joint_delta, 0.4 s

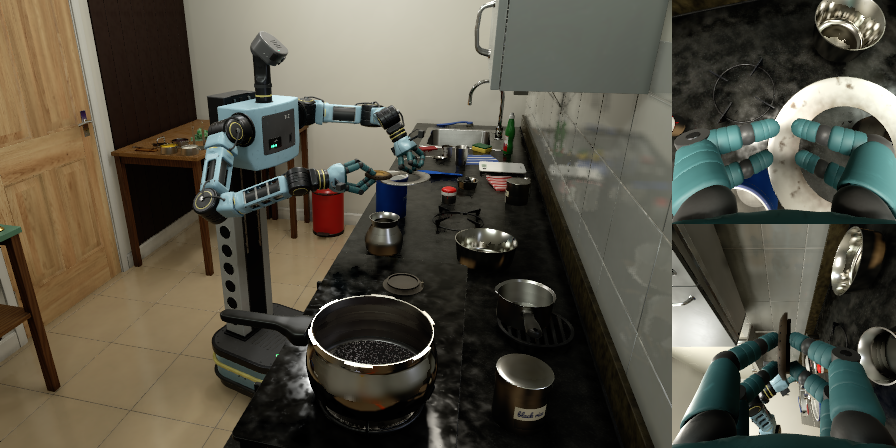R joints 18 44 -10 108 -81 33 -44, 593 -181 280, 70 71 0, 0 0 -100, 6, tips 18 -11 130, 19 12 129, -19 11 129, -19 -11 130. L joints 84 35 -77 94 57 -81 148, 622 137 211, 56 1 -83, 1 -100 0, 9, tips 18 14 106, 19 -11 105, -19 -18 108, -19 19 109. Torso joints 715. Base. Camera 1271 -1492 735, -48 79 -38, 86 52 -1

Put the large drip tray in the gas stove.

R500500501500501500499494t500521489i500473485m500468478r500535476 L500500500500501500500499t500500500i500500499m500507496r500493496 B507485506
